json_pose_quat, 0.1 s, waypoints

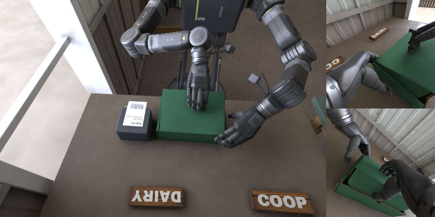R 594 -10 110, 26 2 -97, 96 7 26, 72, tips 14 1 124, 21 88 125, 4 89 125, -12 84 122, -27 86 109. L 666 88 62, -20 -46 -87, -91 41 0, 96, tips 15 11 123, 21 -107 124, 4 -105 126, -13 -106 122, -28 -104 102. Base. Camera 1001 -58 649, -55 -14 -83, -17 98 -5
{"right": {"position": [0.594, -0.010, 0.110], "rotation": [0.088, 0.675, 0.726, 0.098], "gripper": 0.072, "thumb": [0.014, 0.001, 0.124], "index": [0.021, 0.088, 0.125], "middle": [0.004, 0.089, 0.125], "ring": [-0.012, 0.084, 0.122], "little": [-0.027, 0.086, 0.109]}, "left": {"position": [0.666, 0.088, 0.062], "rotation": [0.216, 0.526, -0.810, 0.142], "gripper": 0.096, "thumb": [0.015, 0.011, 0.123], "index": [0.021, -0.107, 0.124], "middle": [0.004, -0.105, 0.126], "ring": [-0.013, -0.106, 0.122], "little": [-0.028, -0.104, 0.102]}, "base": [0.000, 0.000, 0.000]}

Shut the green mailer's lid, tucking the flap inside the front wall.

{"right": {"position": [0.593, -0.011, 0.102], "rotation": [0.099, 0.674, 0.724, 0.109], "gripper": 0.059, "thumb": [0.015, 0.005, 0.125], "index": [0.021, 0.088, 0.126], "middle": [0.004, 0.088, 0.125], "little": [-0.028, 0.085, 0.109]}, "left": {"position": [0.665, 0.088, 0.062], "rotation": [0.218, 0.528, -0.808, 0.143], "thumb": [0.015, 0.011, 0.124], "index": [0.022, -0.101, 0.126], "middle": [0.004, -0.104, 0.126], "little": [-0.028, -0.104, 0.103]}, "base": [0.001, 0.000, 0.000]}
